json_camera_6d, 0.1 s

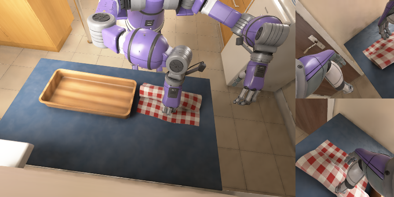R 102 4 628, 2 8 100, -11 99 -7, 81, tips 15 -1 124, 21 95 125, 4 95 125, -13 94 122. L 361 -24 595, -5 49 87, 17 -85 49, 70, tips 15 -4 124, 21 -89 125, 4 -89 126, -13 -90 122. Base. Camera 597, 5 -49 -87
{"right": {"position": [0.102, 0.004, 0.628], "rotation": [0.993, 0.112, -0.026, -0.114, 0.991, -0.073], "gripper": 0.081, "thumb": [0.015, -0.001, 0.124], "index": [0.021, 0.095, 0.125], "middle": [0.004, 0.095, 0.125], "ring": [-0.013, 0.094, 0.122]}, "left": {"position": [0.361, -0.024, 0.595], "rotation": [-0.985, -0.168, 0.039, 0.165, -0.853, 0.495], "gripper": 0.070, "thumb": [0.015, -0.004, 0.124], "index": [0.021, -0.089, 0.125], "middle": [0.004, -0.089, 0.126], "ring": [-0.013, -0.090, 0.122]}, "base": [0.000, 0.000, 0.000]}

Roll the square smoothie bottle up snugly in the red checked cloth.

{"right": {"position": [0.103, -0.007, 0.621], "rotation": [0.993, 0.115, -0.017, -0.116, 0.966, -0.231], "gripper": 0.080, "thumb": [0.015, -0.001, 0.125], "index": [0.021, 0.094, 0.125], "middle": [0.004, 0.094, 0.125], "ring": [-0.013, 0.095, 0.122]}, "left": {"position": [0.361, -0.025, 0.595], "rotation": [-0.985, -0.168, 0.039, 0.165, -0.853, 0.495], "gripper": 0.070, "thumb": [0.015, -0.004, 0.124], "index": [0.021, -0.089, 0.125], "middle": [0.004, -0.089, 0.126], "ring": [-0.013, -0.090, 0.122]}, "base": [0.000, 0.000, 0.000]}
